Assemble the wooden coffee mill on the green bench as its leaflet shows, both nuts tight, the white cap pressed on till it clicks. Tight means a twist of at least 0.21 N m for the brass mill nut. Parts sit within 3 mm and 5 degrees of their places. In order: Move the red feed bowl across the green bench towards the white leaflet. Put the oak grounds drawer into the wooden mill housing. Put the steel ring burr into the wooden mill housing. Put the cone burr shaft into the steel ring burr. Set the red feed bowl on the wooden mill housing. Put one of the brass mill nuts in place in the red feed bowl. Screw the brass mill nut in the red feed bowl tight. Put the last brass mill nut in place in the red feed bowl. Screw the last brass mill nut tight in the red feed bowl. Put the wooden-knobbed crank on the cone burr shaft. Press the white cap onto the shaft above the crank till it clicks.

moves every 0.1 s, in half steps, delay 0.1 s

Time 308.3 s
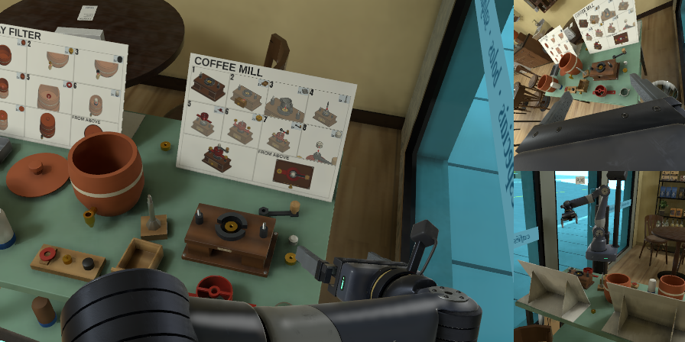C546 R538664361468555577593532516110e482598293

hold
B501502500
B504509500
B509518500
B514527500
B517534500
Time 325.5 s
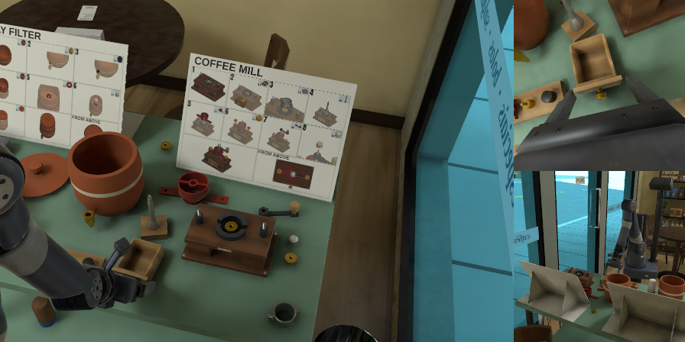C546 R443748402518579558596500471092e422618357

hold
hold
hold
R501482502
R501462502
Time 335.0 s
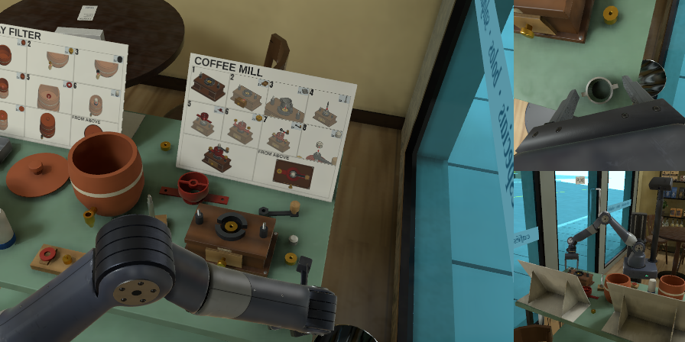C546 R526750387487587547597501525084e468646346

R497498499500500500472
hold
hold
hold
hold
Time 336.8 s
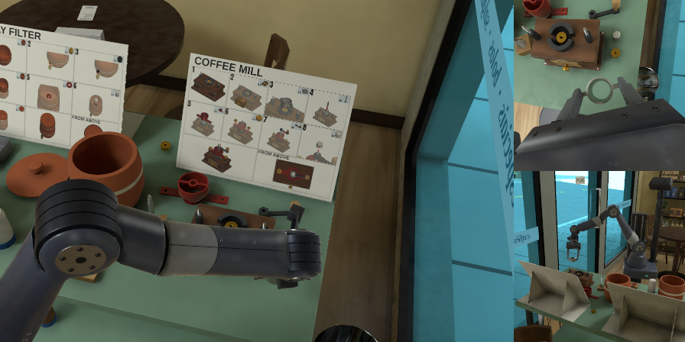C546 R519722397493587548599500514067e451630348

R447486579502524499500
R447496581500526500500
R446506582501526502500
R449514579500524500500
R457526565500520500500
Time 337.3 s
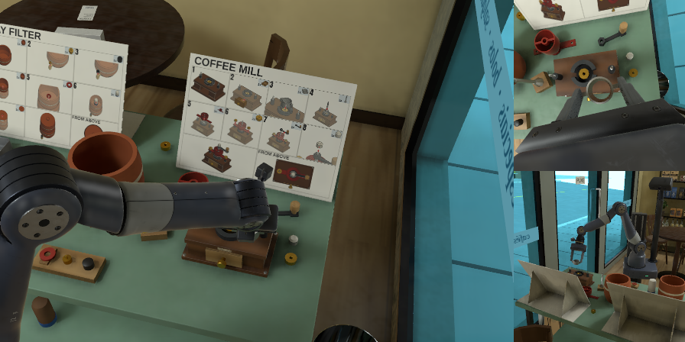C546 R505719420504587548600500490067e439624355

R464534555500516500500
R479534531500510500500
R490528514
R496516501
hold
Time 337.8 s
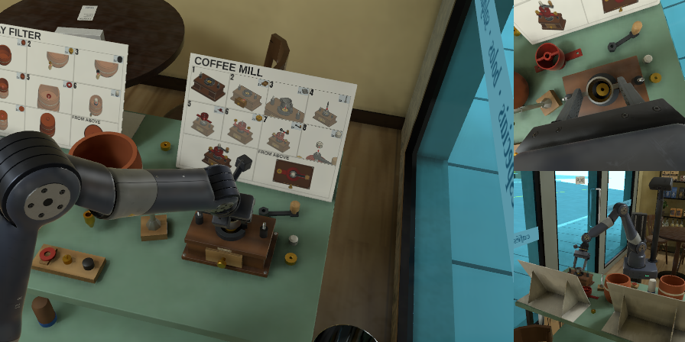C546 R497727432511588547598500478067e437626362

hold
hold
R500498500
R502502499502500499500
R503506497
R501508497
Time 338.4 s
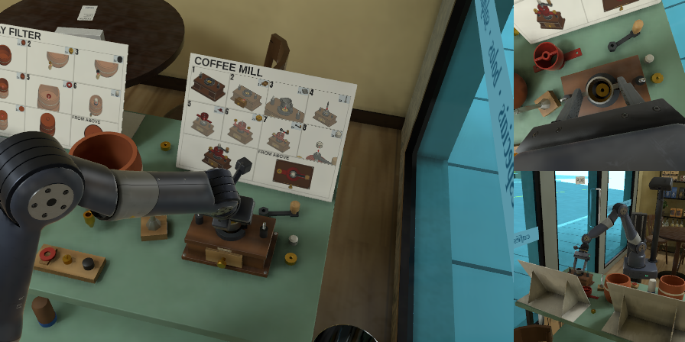C546 R497729432511587548598500478067e437626362

R500508500
R498508501
R499508498
R499508498
R499508498
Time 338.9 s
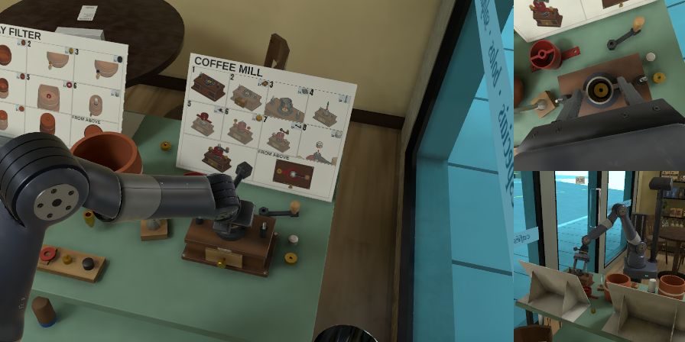C546 R498731431511587548598500478067e438627363

R499510498
R498510501
hold
R500498500
hold
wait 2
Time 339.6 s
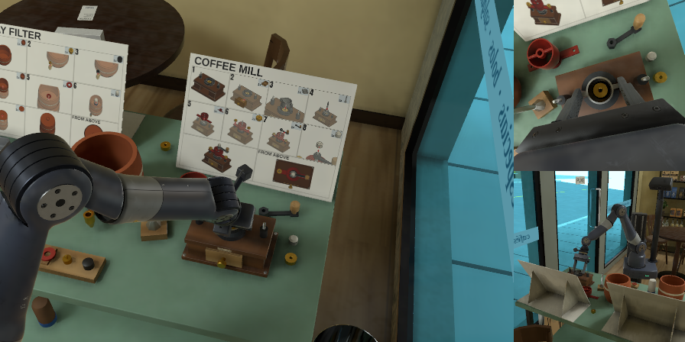C546 R498733431511587548598500478067e439628363

hold
hold
R497500499500500500514
R497500499500500500511
hold
R500498500
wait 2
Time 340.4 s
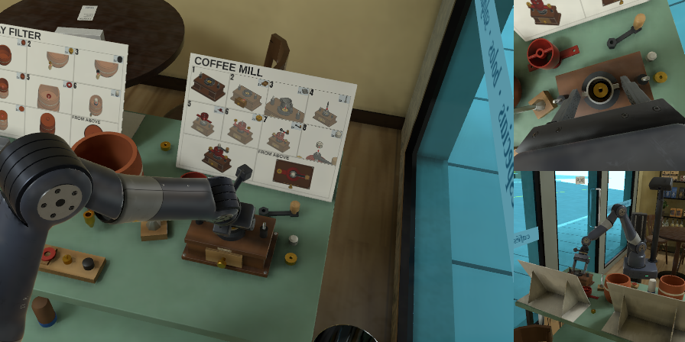C546 R498733431511587548598500478078e439628363

R496482499
R489464499500500500494
R470450500500498500500
R447446499500496500490
R422456501500494500500
R406470503500492500492
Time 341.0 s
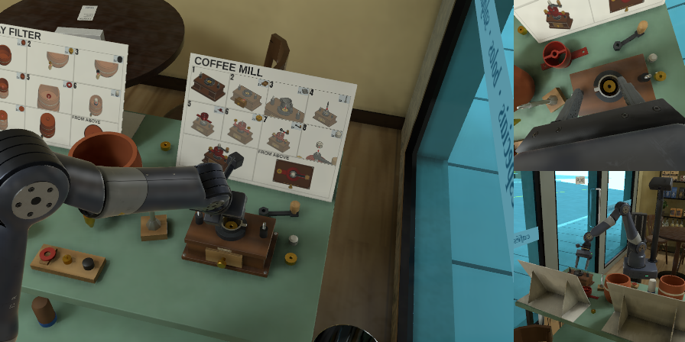C546 R491723431510587548598500480064e432623359

R397486501500490500500
R395498502501490502492
R398512503501490502500
R401526502500490500496
R422542501
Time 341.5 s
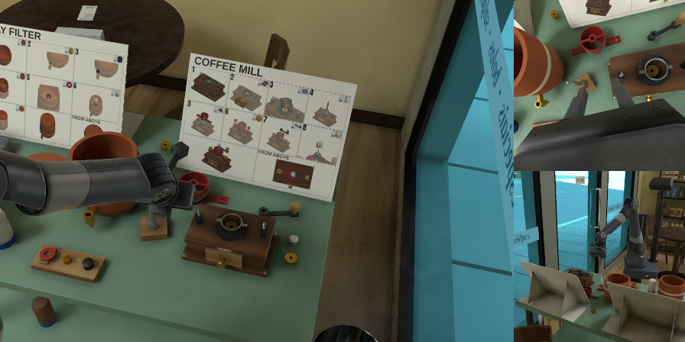C546 R467720432506587549599500487048e417616353

R446552502501496502500
R471548501501496502500
R487536500
R497518499
R499506498
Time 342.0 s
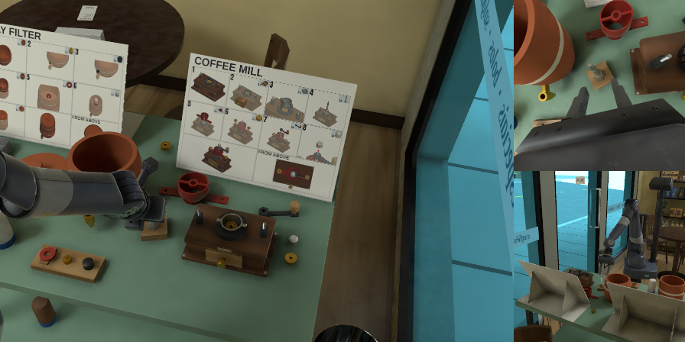C546 R451732433504587549600500492044e416617358

hold
hold
R499506511
R502514525
R501522535
R503524541
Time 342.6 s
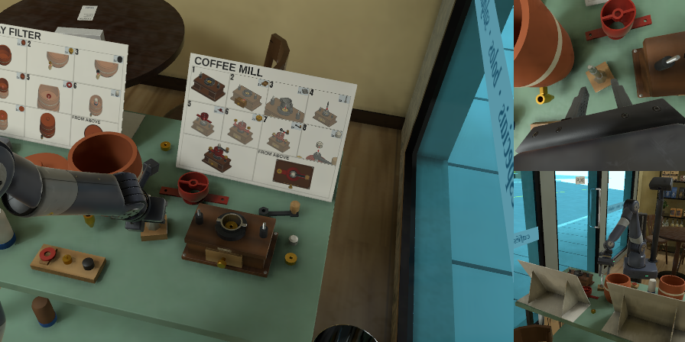C546 R451735435504587549600500492044e418619361

R501520535
R502514525
R502506512
hold
hold
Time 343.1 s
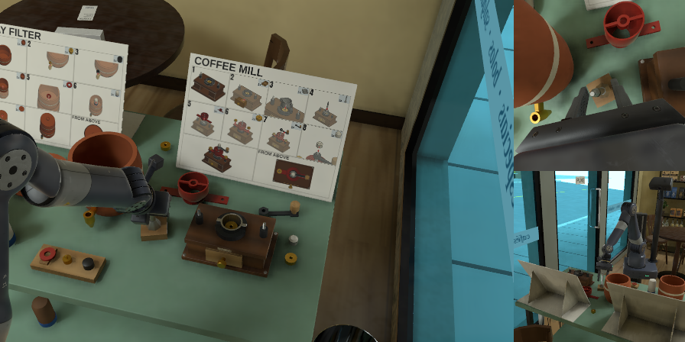C546 R452740443504587549600500492044e421623368

R499498498500500500460
R499498498500500500460
R500498500500500500460
R500500500500500500467
hold
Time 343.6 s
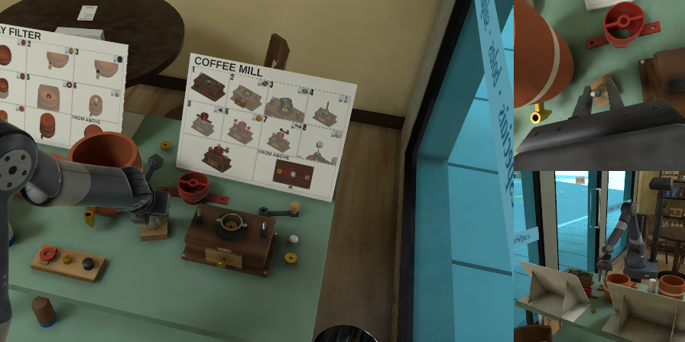C546 R451739443504587549600500492024e421622368

hold
hold
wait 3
R499482498
R501464497
R506442498
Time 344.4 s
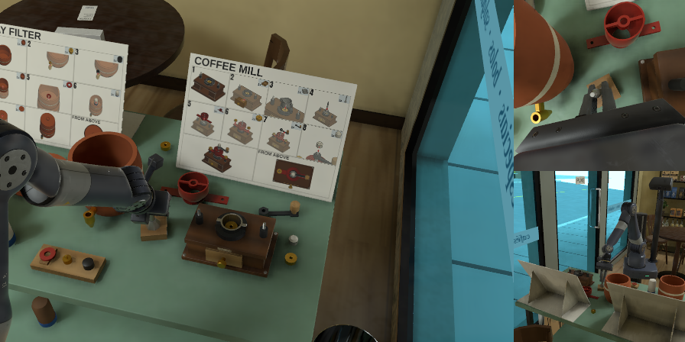C546 R451738443504587549600500492012e420622368

R509424497502502499500
R525410492500506500500
R542408488500510500500
R566422484500516500500
R586442479500520500500
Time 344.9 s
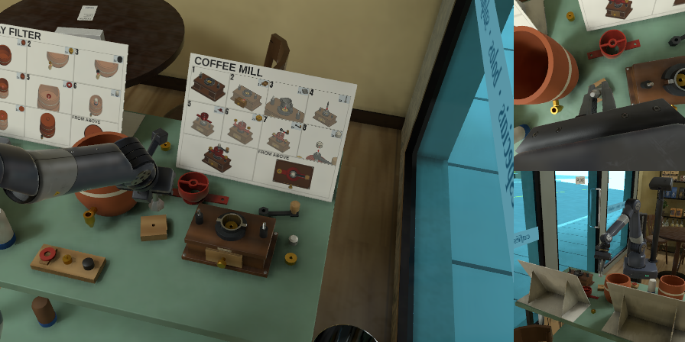C546 R457718442506587549599500488012e415617356

R598468477500522500500
R604488475500524500500
R605502475499524498500
R601512474499524498500
R588526479499520498500
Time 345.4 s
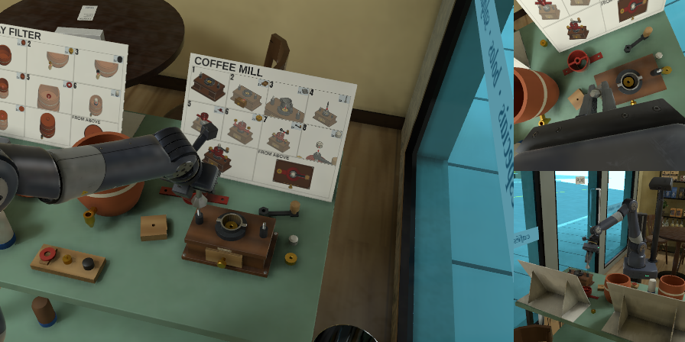C546 R481710436514587547595501470012e422618355

R564538484499514498500
R535540492502508499500
R509534497
R499518498
R497504499
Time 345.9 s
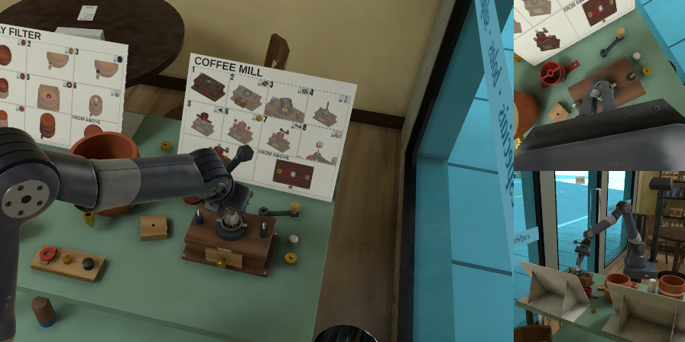C546 R498719432521587545590501457012e431623359

hold
hold
hold
R500502500
R500506500497500499500
R500510500
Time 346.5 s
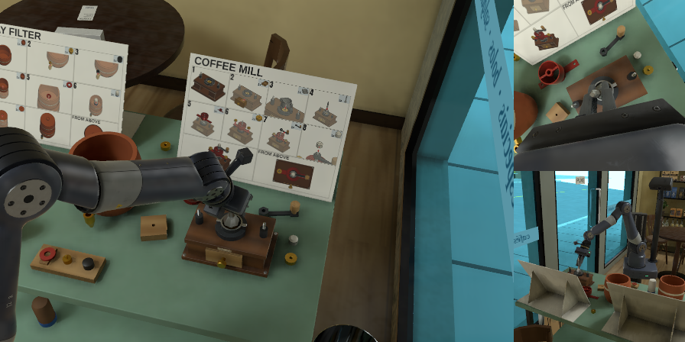C546 R498721432521587545590500457012e431623360

R498508501
R498508501
R497508499
R499508498
R499508498
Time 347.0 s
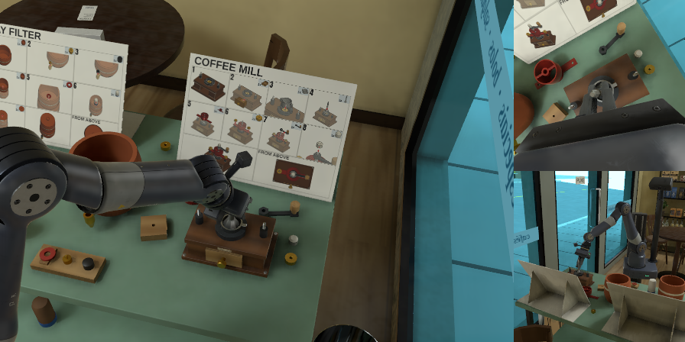C546 R498724432521587544590499457012e432624361

R500508500
R500508500
hold
R500498500
R499498498
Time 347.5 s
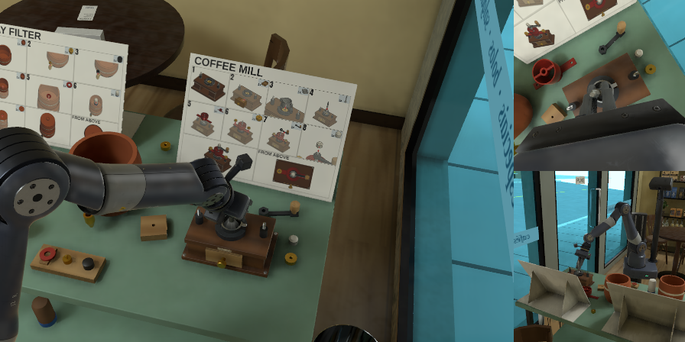C546 R498725432521587544590500457012e433624362

hold
hold
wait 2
R498498501500500500515
R498500501
R499500498
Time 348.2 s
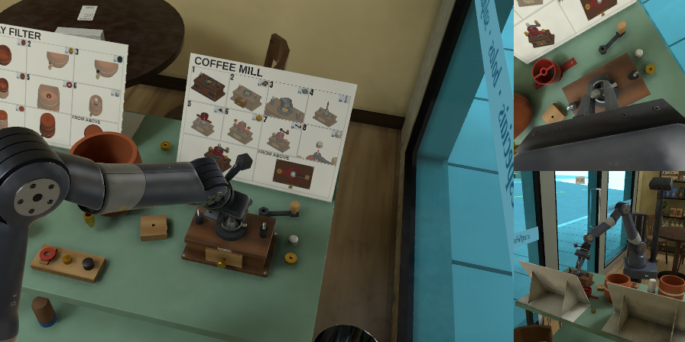C546 R498725432521587544590500457022e433624362

R499500498
hold
hold
R499480498
R499456498
R497430499
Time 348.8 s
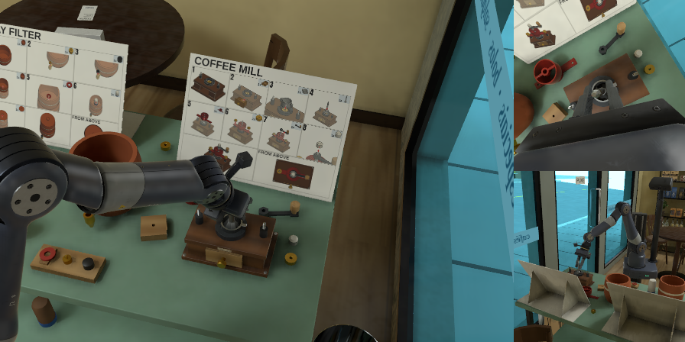C546 R498724432521587544590500457027e432624361

R495418504500500500507
R489422517502500499500
R479442532502498499518
R466470554
R453488573502496499525
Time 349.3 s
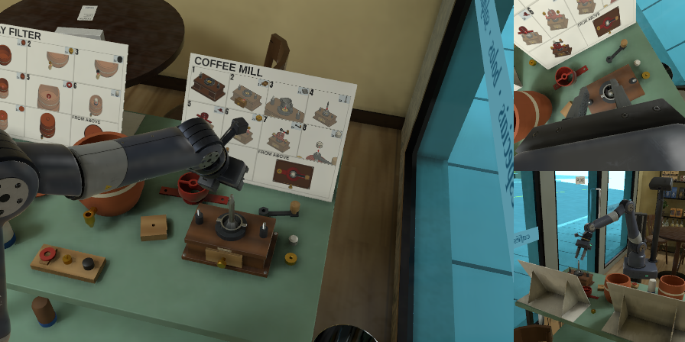C546 R495704437521587545591499458047e426620357

R445500586
R442506591504496499525
R444522589504496499500
R448542583504496501516
R457568567503496501500
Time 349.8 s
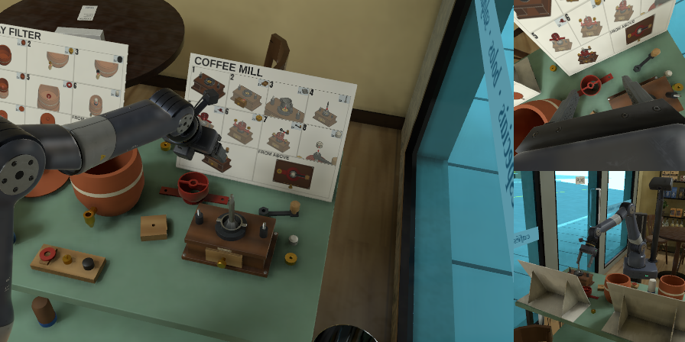C546 R480707461521586547592499461088e424623367

R469584546
R482592527502498499500
R491588516
R496568506
R498544501500500500503
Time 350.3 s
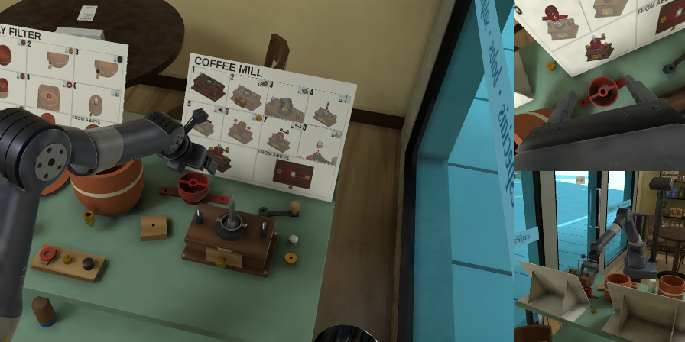C546 R474730471520585548593500462092e427632381

R499520498
hold
hold
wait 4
R499514498
R497528499
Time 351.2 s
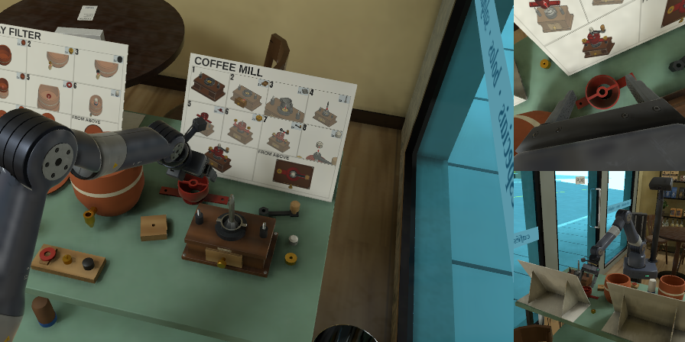C546 R474734471520585548593500462095e428634383

R497540499
R499544498
R500540500
R499530498
R499514498
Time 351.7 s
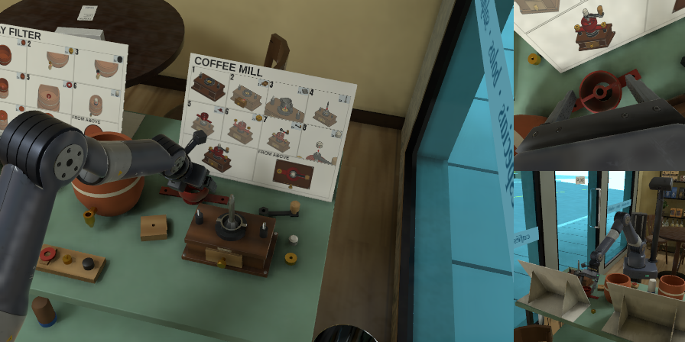C546 R474745471520585548593500462095e430638387

hold
hold
R500498500502500499469
hold
hold
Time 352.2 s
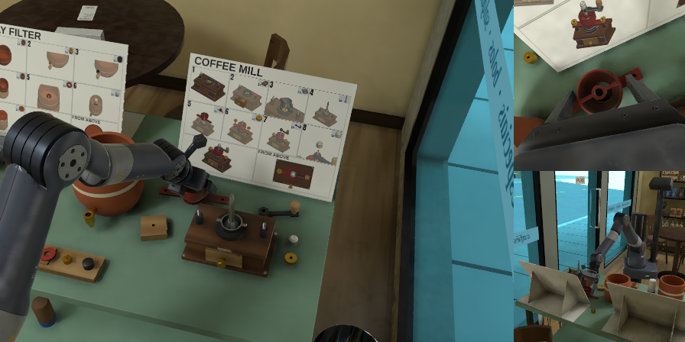C546 R474747471520585549593500462095e431639388

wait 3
R499498498
hold
hold
R499482498
R499462498
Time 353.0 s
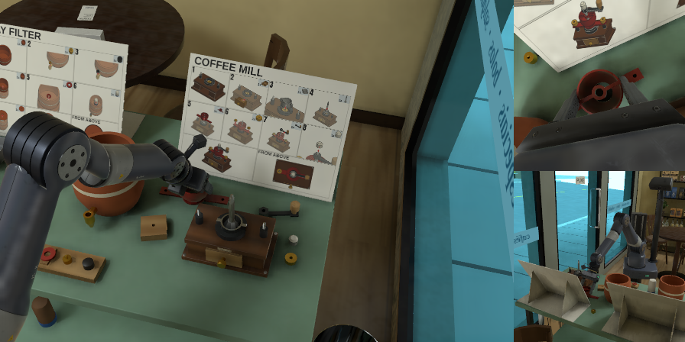C546 R474747471520585549593500462074e431639388

R501438496
R500418494
R503404490
R506402487
R509400484
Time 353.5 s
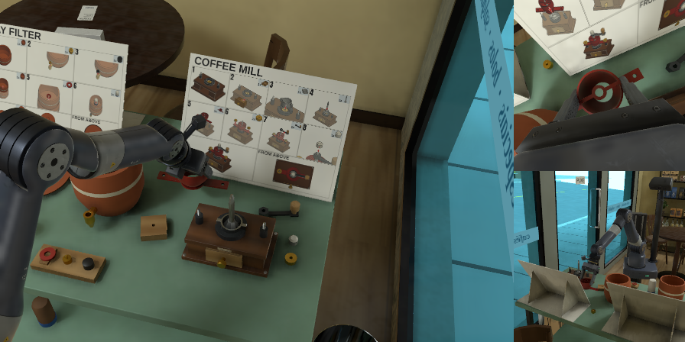C546 R474729470520585549593500462074e427631381

R512400479
R517404469500502500500
R524412458
R534426444500502500500
R543444433500502500500
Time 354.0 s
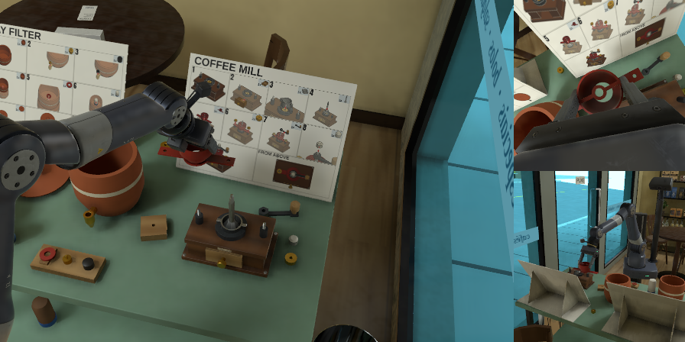C546 R478705465520585549592500462074e422623368

R549468422500504500500
R553490414500504500500
R552504417500504500500
R549510422500504500500
R538518438
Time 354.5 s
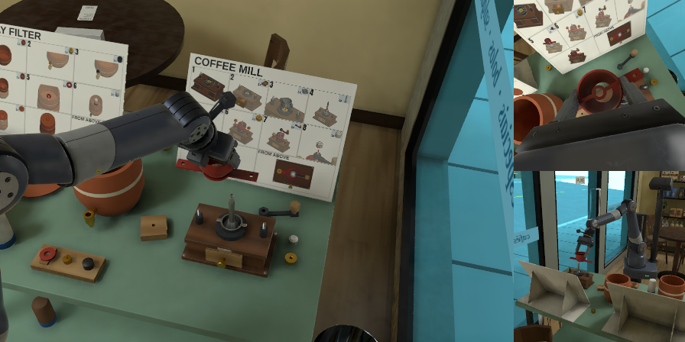C546 R492696442521585548591501459074e423619357

R528524457500502500500
R513534477
R504540492
R500538500499502498500
R500530500
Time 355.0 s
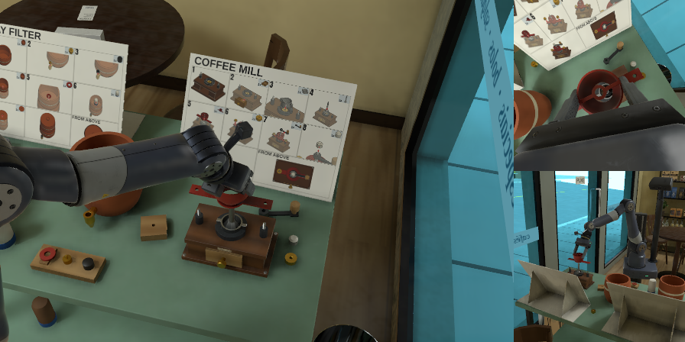C546 R498704432522585548590501457074e426619355

R497516499
hold
hold
hold
R500498500
R502502499
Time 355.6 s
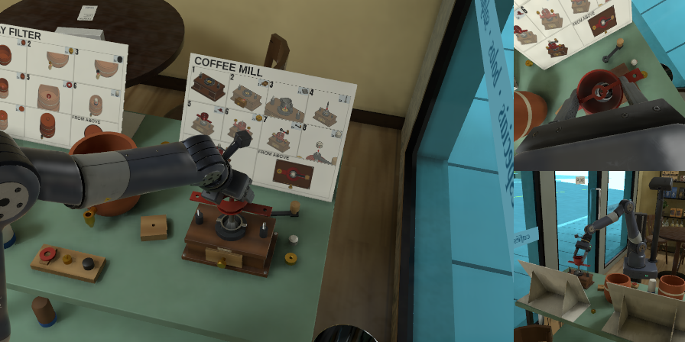C546 R498708432523585548590500457074e427620356

R502508499
R502510499
R499510498
R499510498
R499510498
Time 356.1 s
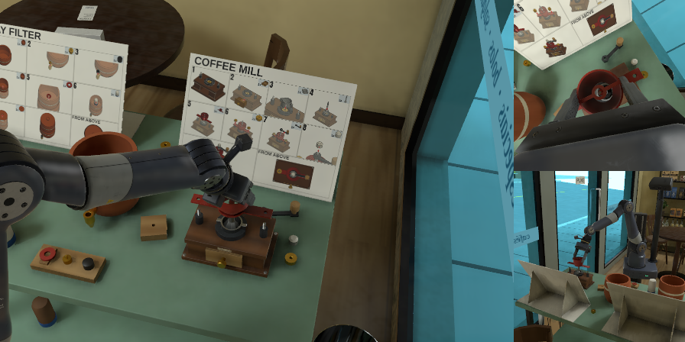C546 R498711432523585548590500457074e428620356

R499510498
R498508501
R498508501
R499508498
R499508498
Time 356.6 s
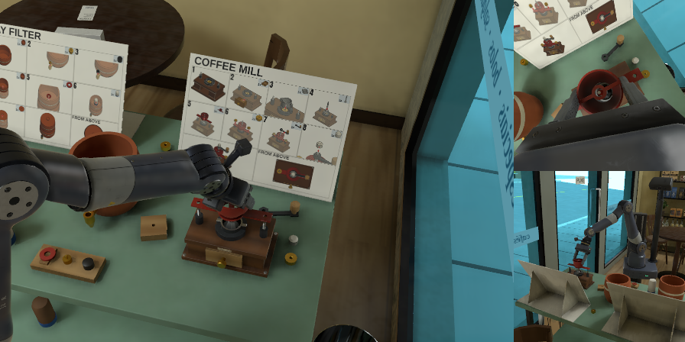C546 R498714432523585548590500457074e429621357

R500510500
R500510500
R499510498
R497508499
R497508499
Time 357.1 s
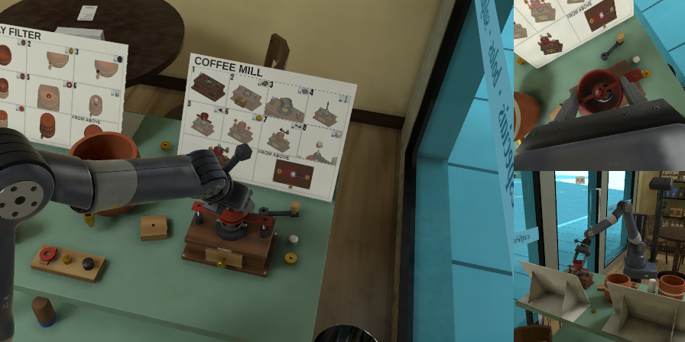C546 R498717432523585548590500457074e430622358

R500510500
R500510500
R499508498
R499508498
R500510500
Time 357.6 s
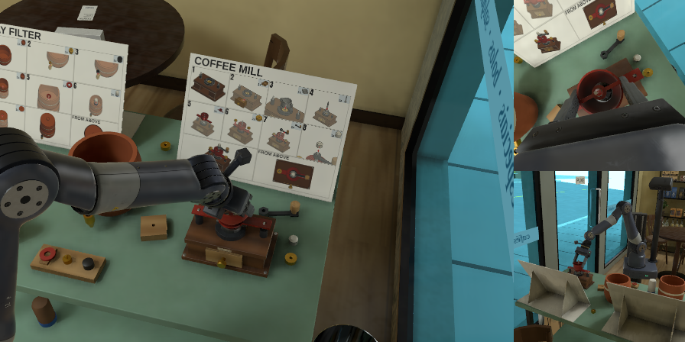C546 R498720432523585548590500457074e431622359

R500510500
R497508499
R499508498
R499510498
R499510498
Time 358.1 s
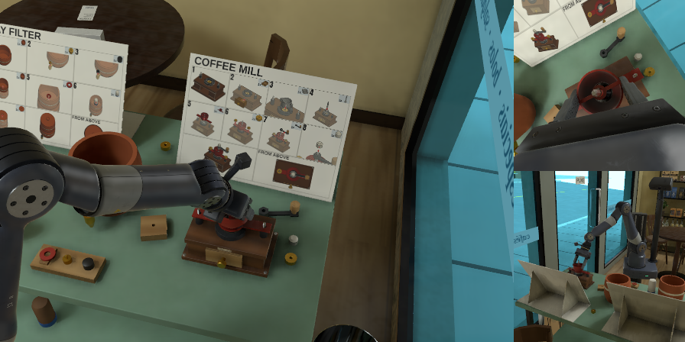C546 R498723432523585548590500457074e432623360

hold
R500498500
hold
hold
hold
